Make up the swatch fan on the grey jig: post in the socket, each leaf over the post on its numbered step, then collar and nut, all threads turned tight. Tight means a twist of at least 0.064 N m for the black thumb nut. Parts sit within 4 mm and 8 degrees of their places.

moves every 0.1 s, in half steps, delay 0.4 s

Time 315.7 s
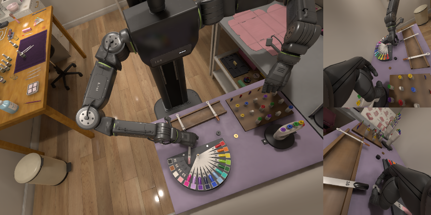C559 R494701314506600508599495489005t515525591i516548592m506537558r492534551l482533547e399634323 L572650344500600500559500581006t514475591i515447592m506464563r492466555l482467550e604608434

R500498502t500501499m500500502r500500502l500500501
R500490500l500500501
R499484498502498500500t500503500i500497500r500499502l501499502
R495484486507496504500t500502500i500498500
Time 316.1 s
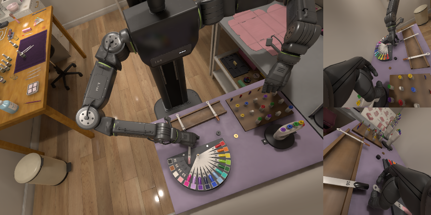C559 R494701314506600508599495489014t514520591i515557592m506537560r492534553l482533548e399634323 L572650344500600500559500581006t514475591i515447592m506464563r492466555l482467550e604608434

R494488476513494505500i500498499m500500499r500500499l500500499
R495492472513494505500t500503500i500498500m500500501r500501500l500501500
R496494476511496505500t500501500i500498500m499500500
R497496487507496504500m500500501r500500501l500500501
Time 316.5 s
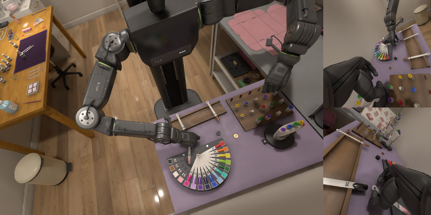C559 R494700314505599509599496489011t514522590i514556591m506537562r492534555l482533549e399633322 L572650344500600500559500581006t514475591i515447592m506464563r492466555l482467550e604608434

hold
Rt500501499i500498499m500500499r500500499l500500499
Rt501500500i500499500m499500500r500499500l501500500
Rt500502500i500498500m500500499r500500499l500500499
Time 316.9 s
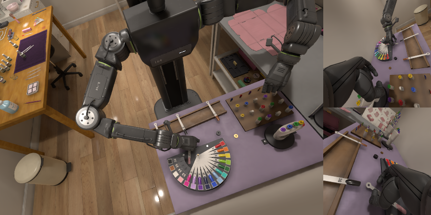C559 R493698310501599516600500492008t514524590i515554591m505536562r492534555l482533550e401632321 L572650344500600500559500581006t514475591i515447592m506464563r492466555l482467550e604608434

R500500500i500500501m500500501r500500501l500500501
R498506501500504500500i500499500m501500500r500500499l500499500
R497512503i500501500m500500501r500500501l500500501
R497516503500506498500
R498516501
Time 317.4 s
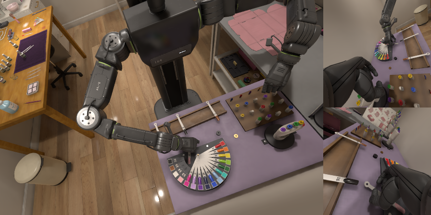C559 R493698309500598517600501493006t515526590i515552591m505536561r492534555l482533549e402632321 L572650344500600500559500581006t514475591i515447592m506464563r492466555l482467550e604608434

R498512501
hold
hold
Rt500502500i500498500
